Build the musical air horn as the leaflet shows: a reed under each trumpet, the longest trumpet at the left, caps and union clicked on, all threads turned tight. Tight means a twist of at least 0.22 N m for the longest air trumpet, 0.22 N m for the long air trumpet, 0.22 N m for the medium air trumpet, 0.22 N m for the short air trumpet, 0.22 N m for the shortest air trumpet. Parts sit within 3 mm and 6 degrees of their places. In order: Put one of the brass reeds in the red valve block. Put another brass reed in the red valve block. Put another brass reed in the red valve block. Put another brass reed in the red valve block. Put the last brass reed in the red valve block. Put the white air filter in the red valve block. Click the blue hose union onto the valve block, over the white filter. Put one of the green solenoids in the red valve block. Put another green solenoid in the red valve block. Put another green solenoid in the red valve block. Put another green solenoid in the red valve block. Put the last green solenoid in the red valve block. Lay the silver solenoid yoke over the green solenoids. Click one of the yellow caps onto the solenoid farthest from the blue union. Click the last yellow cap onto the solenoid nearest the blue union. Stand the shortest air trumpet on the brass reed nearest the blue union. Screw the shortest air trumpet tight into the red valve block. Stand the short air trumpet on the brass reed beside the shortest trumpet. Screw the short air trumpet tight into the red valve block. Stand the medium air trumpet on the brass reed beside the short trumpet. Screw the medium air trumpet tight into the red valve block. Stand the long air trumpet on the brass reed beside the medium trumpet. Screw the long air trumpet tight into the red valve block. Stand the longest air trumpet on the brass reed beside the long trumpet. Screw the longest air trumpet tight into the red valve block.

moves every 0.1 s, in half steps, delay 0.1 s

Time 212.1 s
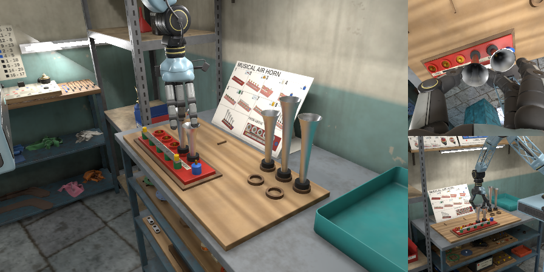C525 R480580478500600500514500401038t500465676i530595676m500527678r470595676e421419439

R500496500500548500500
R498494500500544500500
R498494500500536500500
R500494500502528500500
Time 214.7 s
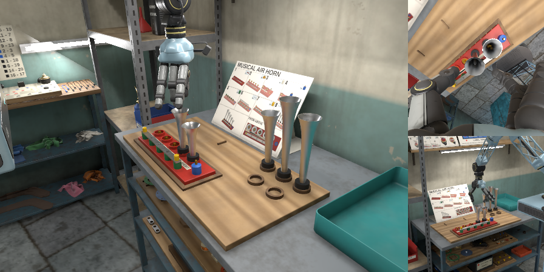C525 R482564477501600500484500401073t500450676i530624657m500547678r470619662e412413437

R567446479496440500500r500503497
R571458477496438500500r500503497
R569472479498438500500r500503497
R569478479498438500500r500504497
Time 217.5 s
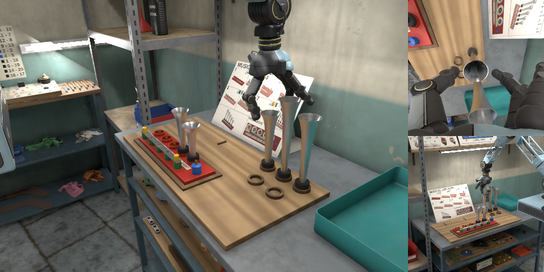C525 R549575457508600503593491536073t500451676i530624657m500547678r470618663e469429412

R502530500r500505496
R502516502r500505496
Rr500505496
hold
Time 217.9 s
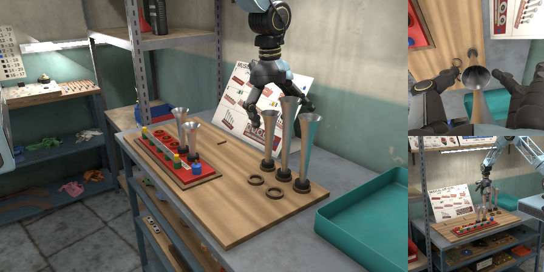C525 R549580457508600503593491536073t500451676i530624657m500547678r470623659e471431413

hold
Rt500504500m500497500
Rt500505500m500495500
Rt500505500
Rt500505500m500495500
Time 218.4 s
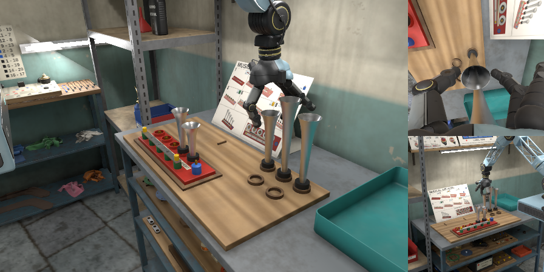C525 R549580457508600503593491536067t500454676i530624657m500544678r470623659e471431413

Rt500505500m500495500
Rt500505500m500495500
Rt500505500m500495500
Rt500505500m500495500
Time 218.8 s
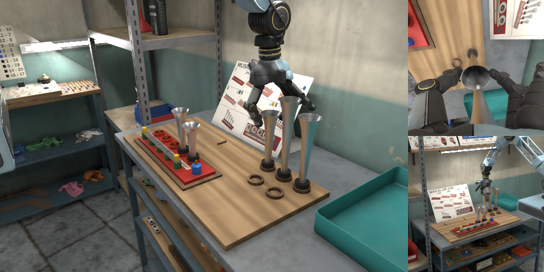C525 R549580457508600503593491536055t500459676i530624657m500538678r470623659e471431413

Rt500505500m500495500
Rt500505500m500495500
Rt500505500m500495500
Rt500505500m500495500
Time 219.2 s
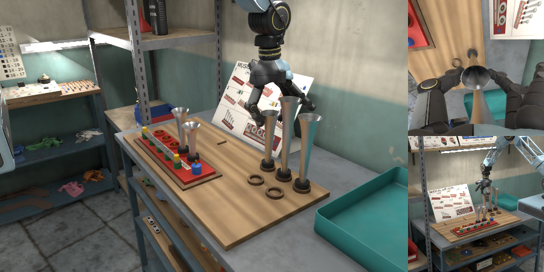C525 R549580457508600503593491536044t500465676i530624657m500532678r470623659e471431413

Rt500505500m500495500
Rt500505500m500495500
Rt500501500m500499500
Rt500509497i500497503m500486495r500499500
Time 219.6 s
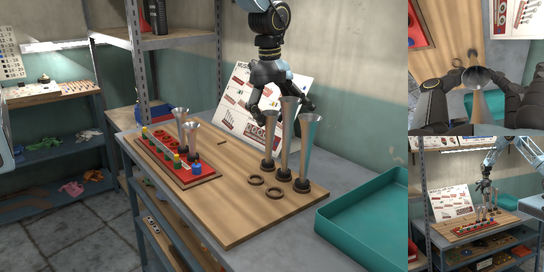C525 R549580457508600503593491536038t500468676i530624657m500529678r470623659e471431413

Rt500518494i500493506m500472489r500496503
Rt500525491i500493506m500463484r500493506
R500492500i500492506m500465485r500494505
R500478498t500524491i500492506m500465485r500495504
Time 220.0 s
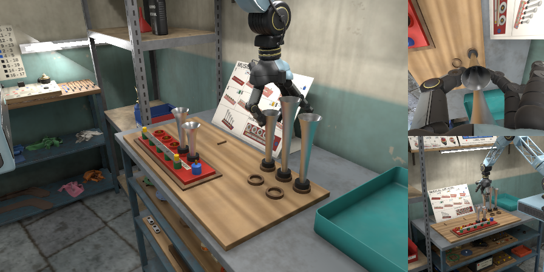C525 R549579458508600503593491536033t500470675i530617663m500526677r470614666e471431413

R496464500500498500500i500492506r500495503
R488450505500494500500i500492505r500496503
R469442514500490500500i500492505
R448440524500484500500i500493504r500501499
